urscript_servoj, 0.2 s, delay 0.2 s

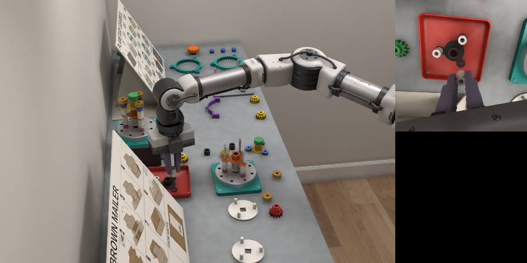R joints 52 99 -97 67 -79 87 89, 847 -203 878, 0 0 -100, -97 -26 0, 13. Torso joints 581. Base. Camera 900 930 1740, -9 -83 -55, -99 12 -3
servoj([0.9005, 1.7257, -1.6907, 1.1618, -1.3836, 1.5212, 1.5562])
rq_move(225)
set_torso([0.581])
set_base([0.000, 0.000, 0.0000])

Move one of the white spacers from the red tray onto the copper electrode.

servoj([0.9851, 1.8472, -1.6066, 1.2637, -1.2984, 1.6189, 1.5887])
rq_move(255)
set_base([0.000, 0.000, 0.0002])
